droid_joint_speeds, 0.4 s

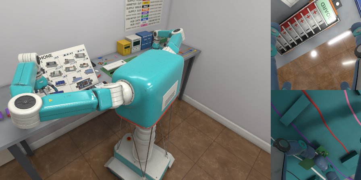R joints 39 99 -57 66 110 -73 -104, 358 -719 19, 1 0 -100, 16 99 0, 3, tips 0 -11 110, 87 0 116, 0 6 110, -86 0 116. L joints 71 89 -51 108 -78 98 -53, 423 411 156, 0 0 -100, 0 -100 0, 126, tips 0 73 123, 73 0 123, 0 -73 123, -73 0 123. Torso joints 323. Base. Camera -316 675 729, 42 -67 -62, -82 -57 6

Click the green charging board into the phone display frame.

[0.14, 0.08, 0.08, 0.28, -0.11, -0.14, 0.30, 1.00, 0.000, 0.000, 0.000, 0.000, 0.000, 0.000, 0.000, 0.000, 0.000, 0.000, 0.000, 0.000, 0.00, 0.00, 0.00, 0.00, 0.00, 0.00, 0.00, 0.00, 0.000, 0.000, 0.000, 0.000, 0.000, 0.000, 0.000, 0.000, 0.000, 0.000, 0.000, 0.000, 0.000, 0.000, 0.000, 0.000]
